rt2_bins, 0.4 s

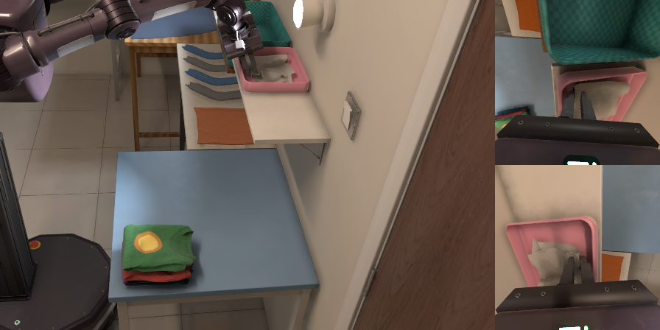R 725 13 431, 37 4 -93, -93 0 -37, 11. L 724 120 430, 37 -21 -91, 93 0 38, 11. Base. Camera 440 -1365 1203, 17 76 -63, 99 -14 9

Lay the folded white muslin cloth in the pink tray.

0 130 128 129 129 128 128 215 130 128 128 127 128 128 215 128 128 128
